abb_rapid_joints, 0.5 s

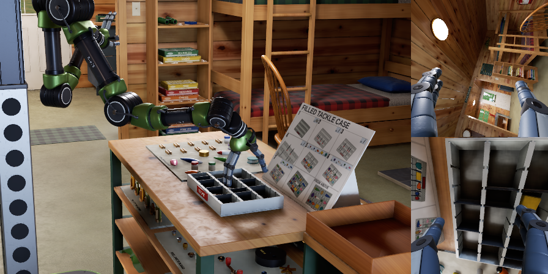R joints 46 26 74 40 -72 123, 559 -595 78, 14 2 -99, -98 -15 -14, 126, tips 0 -73 146, 12 72 147, -12 72 147. L joints 48 -6 143 0 -70 0, 410 586 433, 64 71 29, 19 22 -96, 126, tips 0 75 145, 12 -74 147, -12 -74 147. Torso joints 685. Base. Camera -250 -2331 718, 35 90 -26, 93 -36 1
T_ROB_R: MoveAbsJ [45.9,25.9,74.4,39.5,-72.3,122.5], vmax, fine, tool0;
T_ROB_R: g_MoveTo 126.1;
T_ROB_R: Set_thumb [0.0,-73.2,145.8];
T_ROB_R: Set_index [11.5,71.8,147.0];
T_ROB_R: Set_middle [-11.5,71.9,146.9];
T_ROB_L: MoveAbsJ [48.3,-6.3,143.4,0.3,-70.0,-0.3], vmax, fine, tool0;
T_ROB_L: g_MoveTo 126.1;
T_ROB_L: Set_thumb [0.0,75.2,145.4];
T_ROB_L: Set_index [11.5,-74.0,146.6];
T_ROB_L: Set_middle [-11.5,-74.0,146.6];
Set_torso [685.2];
Set_base [0.0,0.0,0.0];

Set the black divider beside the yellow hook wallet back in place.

T_ROB_R: MoveAbsJ [49.3,34.4,61.8,45.6,-104.7,83.2], vmax, fine, tool0;
T_ROB_R: g_MoveTo 84.6;
T_ROB_R: Set_thumb [0.0,-50.5,145.7];
T_ROB_R: Set_index [11.5,49.2,146.9];
T_ROB_R: Set_middle [-11.5,49.2,146.9];
T_ROB_L: Set_index [11.5,-74.1,146.5];
T_ROB_L: Set_middle [-11.5,-74.1,146.5];
Set_base [0.1,0.1,0.0];
